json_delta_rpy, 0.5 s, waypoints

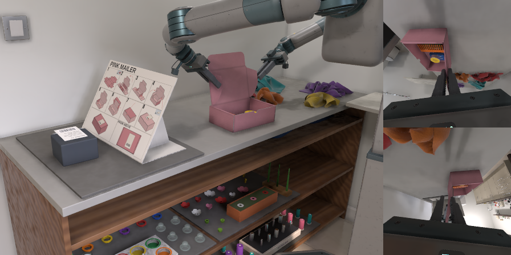R 555 -348 997, 13 85 -51, -92 29 25, 19. L 612 -72 999, -38 -62 -68, 93 -29 -24, 9. Base. Camera -245 1227 1381, 57 -74 -35, -79 -61 2

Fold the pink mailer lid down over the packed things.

{"right": {"position": {"x": -7.1, "y": 46.5, "z": -2.6}, "rotation": {"roll": 0.2, "pitch": -0.1, "yaw": 0.3}, "grip": 0.37}, "left": {"position": {"x": 0.7, "y": 0.5, "z": -0.3}, "rotation": {"roll": 0.1, "pitch": 0.1, "yaw": 0.0}, "grip": 0.03}, "base": {"forward": 0.0, "left": 0.1, "turn_left": 0.0}}
